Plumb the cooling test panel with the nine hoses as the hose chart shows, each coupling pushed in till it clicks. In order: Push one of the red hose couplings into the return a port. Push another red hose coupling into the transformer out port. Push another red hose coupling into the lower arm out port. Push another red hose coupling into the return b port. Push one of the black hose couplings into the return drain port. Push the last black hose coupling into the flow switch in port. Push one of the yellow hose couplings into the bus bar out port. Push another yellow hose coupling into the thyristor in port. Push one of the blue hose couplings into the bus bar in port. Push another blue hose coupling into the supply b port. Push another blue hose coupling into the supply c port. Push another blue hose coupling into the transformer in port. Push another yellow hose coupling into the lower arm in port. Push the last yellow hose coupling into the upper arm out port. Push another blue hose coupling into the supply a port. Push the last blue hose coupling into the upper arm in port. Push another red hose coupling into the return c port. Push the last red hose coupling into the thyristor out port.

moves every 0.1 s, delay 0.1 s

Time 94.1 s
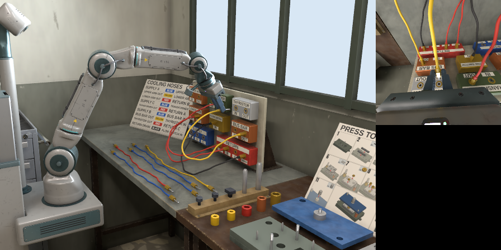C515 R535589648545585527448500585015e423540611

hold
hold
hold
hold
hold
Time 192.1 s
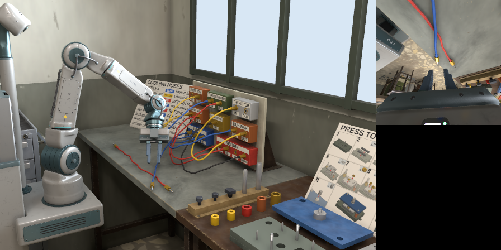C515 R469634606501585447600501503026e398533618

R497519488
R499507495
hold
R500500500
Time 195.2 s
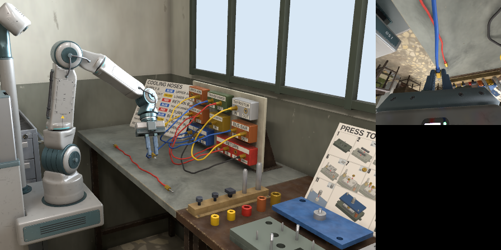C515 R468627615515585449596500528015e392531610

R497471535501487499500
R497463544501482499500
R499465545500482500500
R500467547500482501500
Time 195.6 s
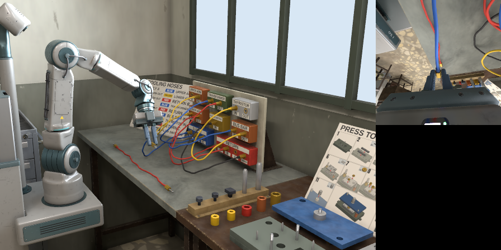C515 R466617626523585453591499542015e389531605

R500469548500482500500
R500471550500481500500
R501473551500481500500
R502476553500481500500
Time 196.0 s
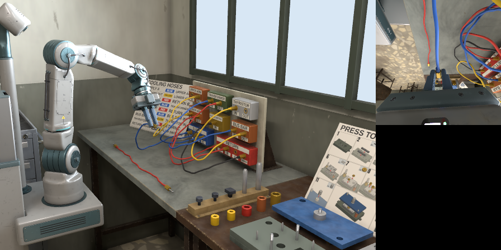C515 R466604646534585460576500565015e388531607

R503479554500482500500
R504483556500482500500
R504486557500481500500
R505489556501481500500
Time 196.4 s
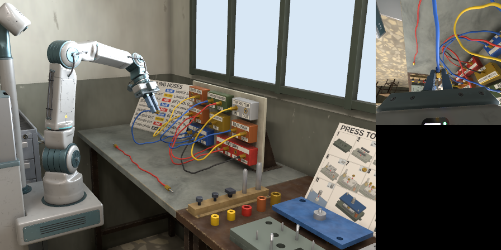C515 R467595668543585470557500582015e389531616

R505490554501481500500
R506491550500480500500
R506491546500480500500
R506491539501481500500
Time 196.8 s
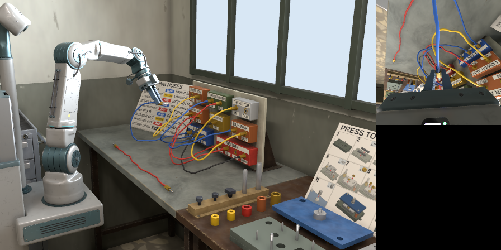C515 R469590691550585483532500595015e391534628

R506491533501481500500
R506490527501480499500
R506491523501480500500
R507491517500480500500
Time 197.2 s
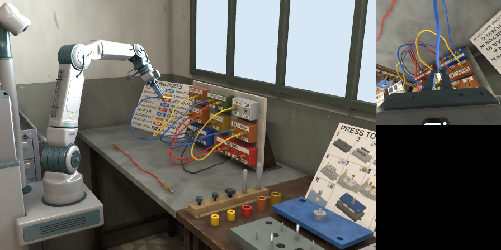C515 R471587704552585496508500600015e393536633

R507491514500480500500
R508492510501481500500
R508493509501481500500
R511495510500481500500
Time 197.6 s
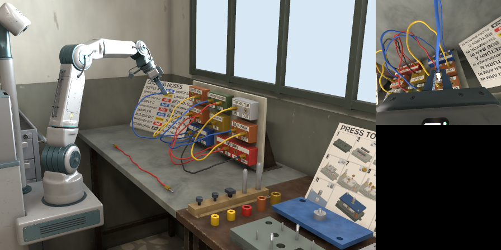C515 R474583711551585513476500597015e395535631

R514498512500481500500
R519506515500485500500
R524513516500490500500
R525518517500495500500e515511522
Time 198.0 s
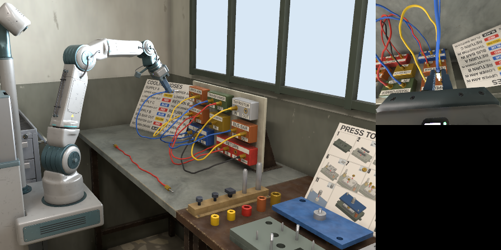C515 R480583716546585525452500588015e399536633

R524518515
R514511509
R506504502501500500500
hold
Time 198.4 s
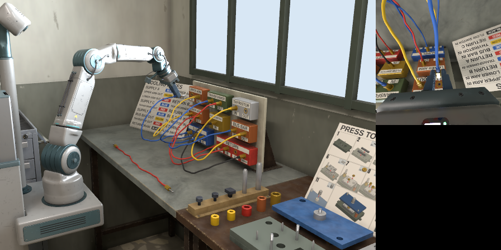C515 R489589722545585527449500586015e404541640

hold
hold
hold
hold
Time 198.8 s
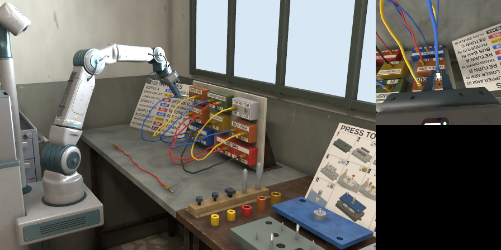C515 R489589722545585528448499586015e404540640

R507499503
R513498507
R516499508
R514500508
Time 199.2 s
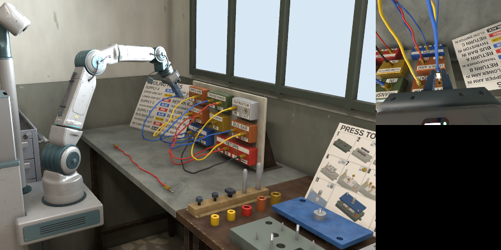C515 R492589723545585528448499586015e406542642

R513499507
R514500508
R515500509
R516500509
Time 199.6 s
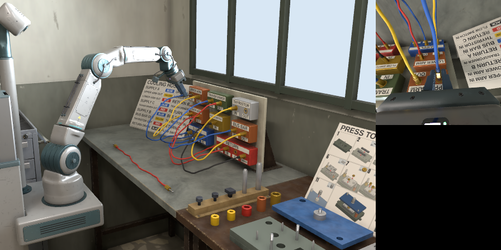C515 R498589727545585528448499586015e411546647

R517500510
R516500510
R513500508
R508500505
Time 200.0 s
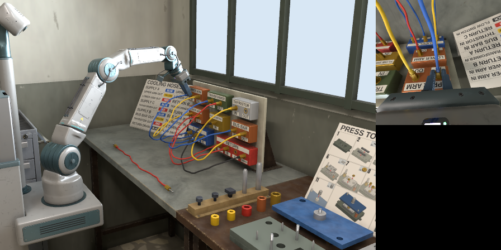C515 R502589729544586527448500586015e416551651

R503500502
R499500500
R498500499
hold
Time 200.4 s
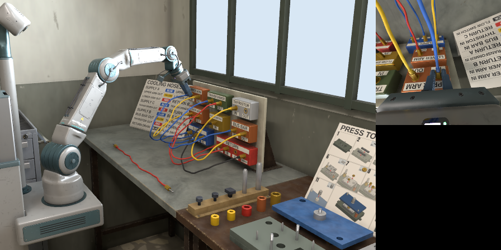C515 R502589729544585527448500586015e416550650

hold
hold
R499499499500500500515
R499499499500500500511
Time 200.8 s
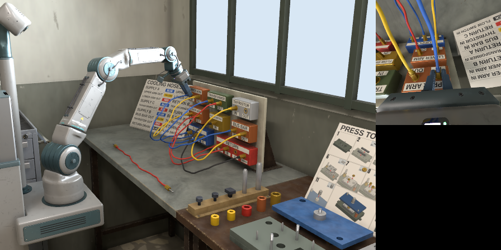C515 R502589729545585528448499586020e415549650

R497498499
R490491494
R481481487
R475476479500502501500
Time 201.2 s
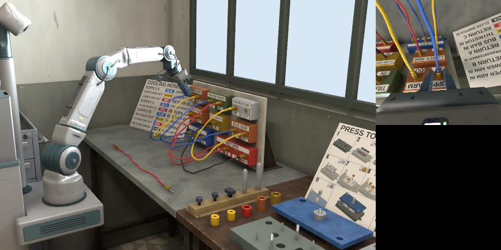C515 R499586728545585528448500586026e414548649

R476481473499505501500
R481491461498510502500
R485500450498514503500
R488506443498517504500
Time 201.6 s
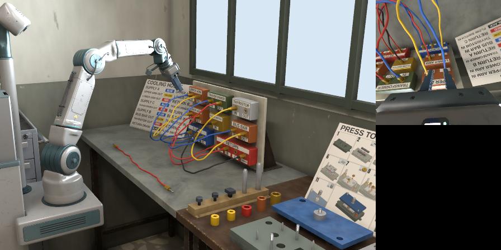C515 R490580714546586522457500590026e405540639

R491510442498519505500
R491511442498519505500
R491511441498519505500
R491511441499519505500
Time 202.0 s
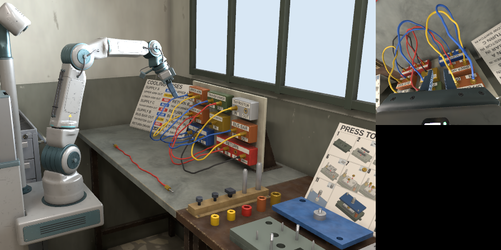C515 R486584691544589509482499598026e397534626

R491512442499519504500
R493514443499519503500
R493516444500520503500
R495519446500520502500
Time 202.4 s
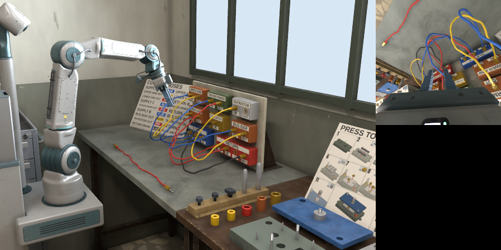C515 R483590667540591497509500600026e392531614

R496520448500520501500
R497522450499520500500
R498524451499520499500
R499526454498520498500
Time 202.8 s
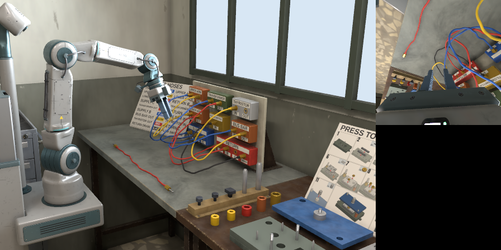C515 R481599645537592486537500593026e389530605

R500526456498519497500
R502528458498519497500
R502529458497519497500
R502530459496519497500
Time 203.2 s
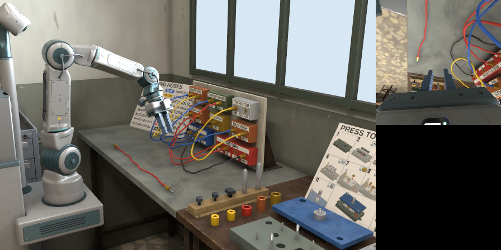C515 R482610627535590473561500579026e388530602

R502530460496519496500
R501531459497519497500
R500533460497517497500
R500533464497513498500
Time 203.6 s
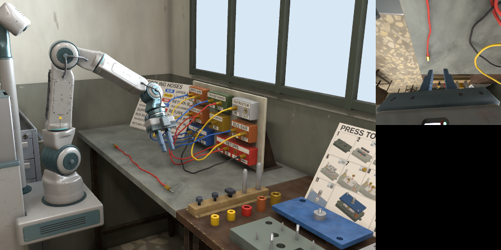C515 R482623610530587460580500560026e391531606

R499533468497510499500
R498533473
R497531479
R498519488
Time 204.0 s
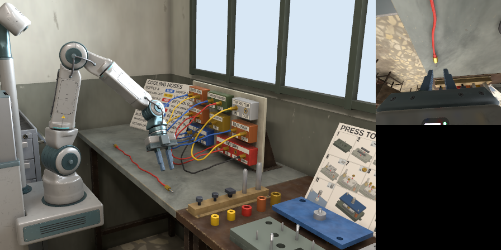C515 R482637597526585454587501550026e398532612

R499507496
hold
hold
R501510497500501499500
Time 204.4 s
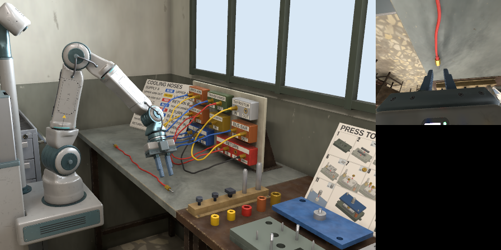C515 R482640595526585454587500550026e401533614

R502519495e513505516
R502522495
R502518498
R500516499
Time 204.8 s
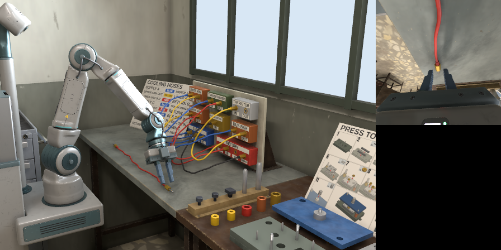C515 R482647594526585454587500549026e405534619

R500514500
R499508500
hold
R500501500
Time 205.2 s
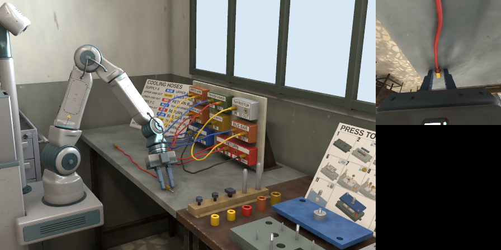C515 R483651594527585454587500549026e409536623

R500501500500500500474
hold
hold
hold
hold
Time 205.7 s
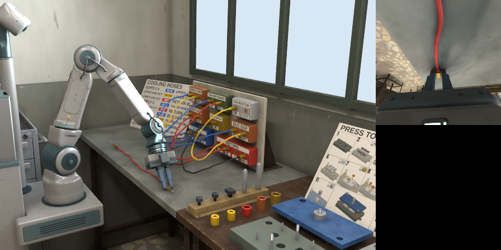C515 R482651594527585454587500549015e409536623

hold
R501484501501500500500
R504469503502500501500
R512470512508499504500
R522484523514497506500
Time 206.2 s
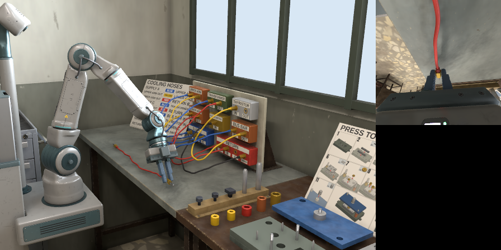C515 R483644595526586456587499549015e405534618

R528495530517494507500
R526498530517492507500
R521496527516489504500
R515491522514488502500
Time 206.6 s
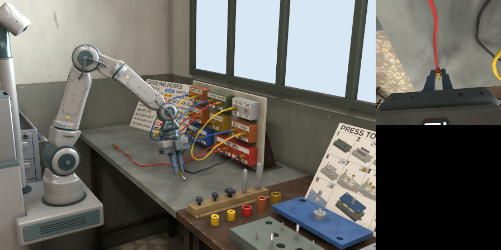C515 R494641606519596479583496556015e409535616

R507491512509491500500
hold
hold
R500500500
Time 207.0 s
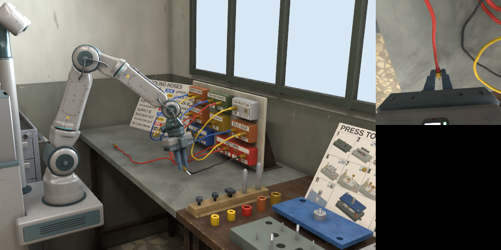C515 R497638611521597491576490564015e410535614

R500499501501499500500
R502493506504493500500
R504485511508487499500
R503479513510484498500
R502478512510483497500
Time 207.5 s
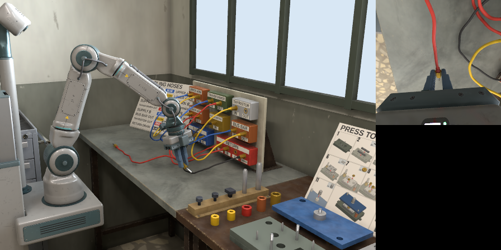C515 R497636613522598498570486570015e409534612

R500477511510482497500
R499477510510482497500
R498476509510482497500
R498476508509482497500
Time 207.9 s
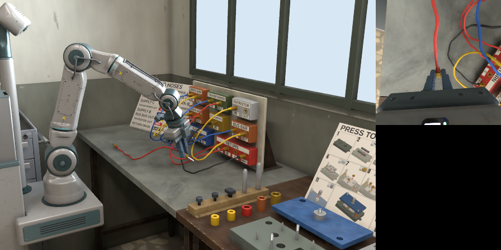C515 R498626618524596518550472582015e404533607

R498477506509482497500
R499479505509482497500
R500481504510482497500
R502483503510482496500
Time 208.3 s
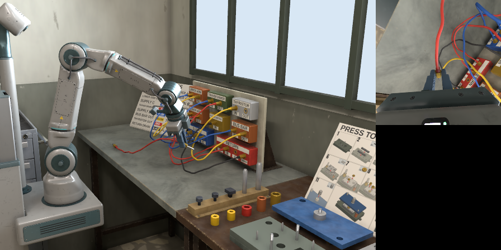C515 R497617620521591535526460588015e402532605

R503486500510483496500
R505489497511484495500
R508493493512484494500
R511498489512485493500
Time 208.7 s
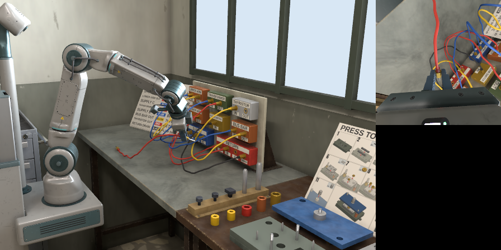C515 R498611621516584553502446584015e407533604

R515505485513487492500
R520512482514489491500
R526518483516491491500
R530523489516492492500
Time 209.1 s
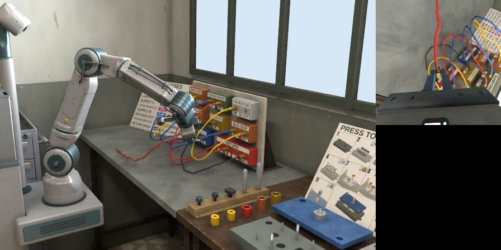C515 R504612615513571570480433572015e419538600

R532526505513494494500
R532525521508497496500
R529522533504499498500
R525520539
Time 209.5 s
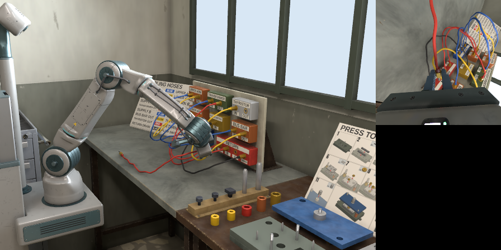C515 R517622616511556582468424556015e438548595

R523519541
R523518541
R521516536
R519514532
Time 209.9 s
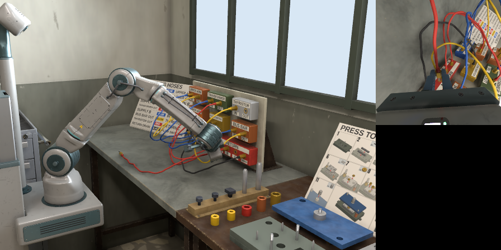C515 R527630632511554583467423555015e446554600

R517513529e513513515
R515512527
R510508517
hold
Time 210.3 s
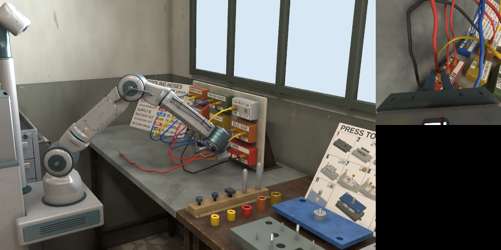C515 R534636645511555583467423555015e452560606

R500499500
hold
R501500501
R507499504
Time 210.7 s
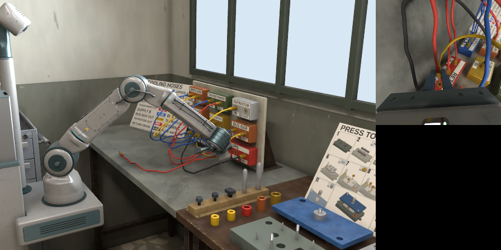C515 R535636646512554583467423555015e453561606

R513499507
R515500508
R513500508
R512499507
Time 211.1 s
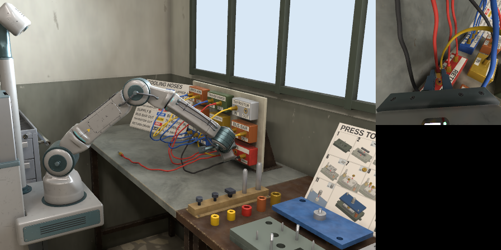C515 R540636649511555583467423555015e455564607

R511500506
R510499505
R509499506
hold
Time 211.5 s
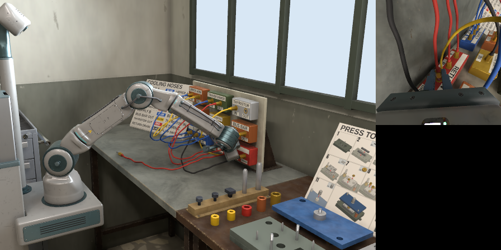C515 R544636651512554583467423555015e458567608

hold
hold
R506499504
R511499507
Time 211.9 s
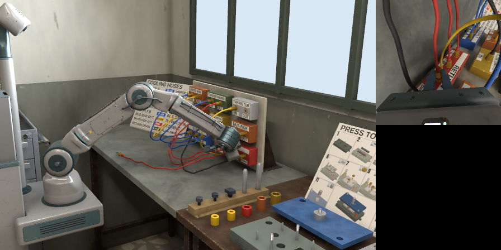C515 R545636651512554583467423555015e458568608

R515499509
R517499510
R514499508
R508498505
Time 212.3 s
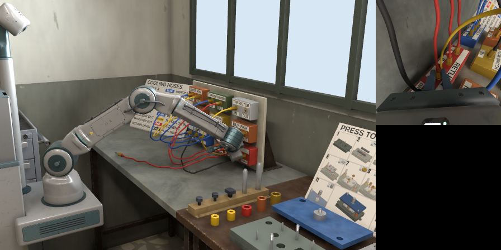C515 R548636653512552584466422553015e461571608

R504499502
R500499500
R499499499
hold
